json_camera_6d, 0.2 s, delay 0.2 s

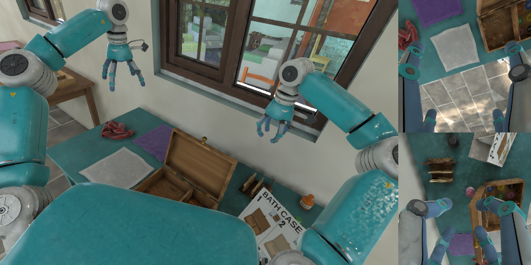R 237 5 650, -10 78 62, -99 -7 -8, 46, tips 0 -31 123, 29 0 123, 0 28 123, -29 0 123. L -271 -189 697, -10 79 61, 98 20 -10, 126, tips 0 73 123, 73 0 123, 0 -73 123, -73 0 123. Base. Camera 811, 10 -78 -61
{"right": {"position": [0.237, 0.005, 0.650], "rotation": [0.022, 0.620, -0.784, -0.995, -0.067, -0.080], "gripper": 0.046, "thumb": [0.000, -0.031, 0.123], "index": [0.029, 0.000, 0.123], "middle": [0.000, 0.028, 0.123], "ring": [-0.029, 0.000, 0.123]}, "left": {"position": [-0.271, -0.189, 0.697], "rotation": [0.199, -0.585, 0.786, 0.975, 0.197, -0.100], "gripper": 0.126, "thumb": [0.000, 0.073, 0.123], "index": [0.073, 0.000, 0.123], "middle": [0.000, -0.073, 0.123], "ring": [-0.073, 0.000, 0.123]}, "base": [0.000, 0.000, 0.000]}

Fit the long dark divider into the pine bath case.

{"right": {"position": [0.298, 0.031, 0.702], "rotation": [0.087, 0.624, -0.777, -0.991, -0.025, -0.131], "gripper": 0.040, "thumb": [0.000, -0.028, 0.123], "index": [0.028, 0.000, 0.124], "middle": [0.000, 0.028, 0.124], "ring": [-0.028, 0.000, 0.124]}, "left": {"position": [-0.271, -0.189, 0.698], "rotation": [0.199, -0.584, 0.787, 0.975, 0.198, -0.100], "gripper": 0.126, "thumb": [0.000, 0.073, 0.123], "index": [0.073, 0.000, 0.123], "middle": [0.000, -0.073, 0.123], "ring": [-0.073, 0.000, 0.123]}, "base": [0.000, 0.000, 0.001]}
